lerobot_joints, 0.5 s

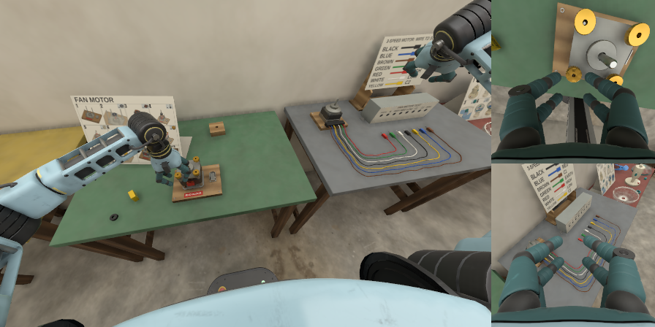R joints 102 82 -81 96 -136 86 -29, 523 -609 1239, 47 -67 -57, -82 -58 0, 28, tips 18 -22 131, 19 22 131, -19 22 131, -19 -23 131. L joints 67 43 -73 99 -106 93 -26, 482 173 951, 0 0 -100, 19 -98 0, 32, tips 19 24 131, 19 -25 131, -19 -24 131, -19 24 131. Torso joints 752. Base. Camera 127 -14 1445, 60 -10 -79, -17 -99 0
{"right_j1.pos": 101.5, "right_j2.pos": 82.1, "right_j3.pos": -80.5, "right_j4.pos": 95.7, "right_j5.pos": -136.5, "right_j6.pos": 85.8, "right_j7.pos": -28.6, "right_grip.pos": 25, "right_thumb_x.pos": 18.4, "right_thumb_y.pos": -22.1, "right_thumb_z.pos": 130.8, "right_index_x.pos": 18.6, "right_index_y.pos": 22.3, "right_index_z.pos": 131.2, "right_middle_x.pos": -18.6, "right_middle_y.pos": 22.2, "right_middle_z.pos": 130.6, "right_ring_x.pos": -18.6, "right_ring_y.pos": -22.6, "right_ring_z.pos": 130.8, "left_j1.pos": 67.1, "left_j2.pos": 42.5, "left_j3.pos": -73.1, "left_j4.pos": 98.8, "left_j5.pos": -106.4, "left_j6.pos": 93.4, "left_j7.pos": -25.9, "left_grip.pos": 29, "left_thumb_x.pos": 18.7, "left_thumb_y.pos": 24.0, "left_thumb_z.pos": 130.7, "left_index_x.pos": 18.6, "left_index_y.pos": -24.7, "left_index_z.pos": 130.7, "left_middle_x.pos": -18.6, "left_middle_y.pos": -24.4, "left_middle_z.pos": 131.1, "left_ring_x.pos": -18.6, "left_ring_y.pos": 24.4, "left_ring_z.pos": 131.2, "t1.pos": 752.4, "forward.pos": 0.0, "left.pos": 0.0, "turn_left.pos": 0.0}

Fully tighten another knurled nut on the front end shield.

{"right_j1.pos": 101.5, "right_j2.pos": 82.1, "right_j3.pos": -80.6, "right_j4.pos": 95.7, "right_j5.pos": -136.5, "right_j6.pos": 85.8, "right_j7.pos": -28.6, "right_grip.pos": 25, "right_thumb_x.pos": 18.3, "right_thumb_y.pos": -22.3, "right_thumb_z.pos": 130.9, "right_index_x.pos": 18.6, "right_index_y.pos": 22.2, "right_index_z.pos": 131.3, "right_middle_x.pos": -18.6, "right_middle_y.pos": 22.5, "right_middle_z.pos": 130.7, "right_ring_x.pos": -18.6, "right_ring_y.pos": -21.8, "right_ring_z.pos": 130.7, "left_j1.pos": 66.1, "left_j2.pos": 42.4, "left_j3.pos": -73.7, "left_j4.pos": 98.2, "left_j5.pos": -107.4, "left_j6.pos": 92.0, "left_j7.pos": -26.2, "left_grip.pos": 29, "left_thumb_x.pos": 18.7, "left_thumb_y.pos": 24.0, "left_thumb_z.pos": 130.6, "left_index_x.pos": 18.6, "left_index_y.pos": -24.8, "left_index_z.pos": 130.6, "left_middle_x.pos": -18.6, "left_middle_y.pos": -24.5, "left_middle_z.pos": 131.0, "left_ring_x.pos": -18.6, "left_ring_y.pos": 24.2, "left_ring_z.pos": 131.2, "t1.pos": 752.4, "forward.pos": 0.0, "left.pos": 0.0, "turn_left.pos": 0.0}
